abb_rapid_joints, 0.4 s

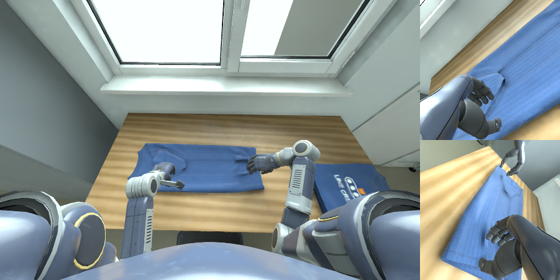R joints 69 8 -47 98 45 -109 -97, 350 -228 874, 6 0 -100, 5 100 0, 38, tips 15 21 124, 21 74 126, 4 74 126, -12 74 122, -28 76 109. L joints 19 -29 -15 126 -1 -65 -11, 317 179 884, -6 1 -100, -100 5 6, 38, tips 15 -20 124, 21 -74 126, 4 -73 125, -12 -74 122, -28 -75 109. Torso joints 669. Base. Head 0 56. Camera 103 -1 1518, 56 0 -83, 0 -100 0
T_ROB_R: MoveAbsJ [69.2,8.3,-47.4,98.4,44.8,-108.8,-97.4], vmax, fine, tool0;
T_ROB_R: g_MoveTo 38.2;
T_ROB_R: Set_thumb [14.9,20.5,124.3];
T_ROB_R: Set_index [20.8,73.6,125.6];
T_ROB_R: Set_middle [4.2,73.8,125.6];
T_ROB_R: Set_ring [-12.4,74.1,121.7];
T_ROB_R: Set_little [-27.8,75.8,108.9];
T_ROB_L: MoveAbsJ [18.8,-29.0,-14.9,126.2,-1.4,-64.9,-10.8], vmax, fine, tool0;
T_ROB_L: g_MoveTo 38.0;
T_ROB_L: Set_thumb [15.2,-20.5,124.2];
T_ROB_L: Set_index [21.0,-73.8,125.6];
T_ROB_L: Set_middle [3.7,-73.2,125.3];
T_ROB_L: Set_ring [-12.2,-73.6,121.7];
T_ROB_L: Set_little [-27.9,-75.5,109.3];
Set_torso [669.0];
Set_base [0.0,0.0,0.0];
Set_head [0.0,55.9];

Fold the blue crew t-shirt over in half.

T_ROB_R: MoveAbsJ [72.9,2.4,-45.7,99.3,39.6,-113.0,-103.2], vmax, fine, tool0;
T_ROB_R: g_MoveTo 38.5;
T_ROB_R: Set_thumb [15.0,20.3,124.3];
T_ROB_R: Set_index [20.8,73.7,125.5];
T_ROB_R: Set_middle [4.3,73.1,125.5];
T_ROB_R: Set_little [-27.7,76.0,108.9];
T_ROB_L: MoveAbsJ [14.9,-20.5,-21.7,123.3,-0.9,-68.8,-10.7], vmax, fine, tool0;
T_ROB_L: g_MoveTo 37.8;
T_ROB_L: Set_thumb [15.3,-20.2,124.2];
T_ROB_L: Set_index [20.9,-73.8,125.6];
T_ROB_L: Set_middle [3.7,-73.3,125.2];
T_ROB_L: Set_ring [-12.1,-73.7,121.6];
T_ROB_L: Set_little [-27.9,-75.7,109.3];
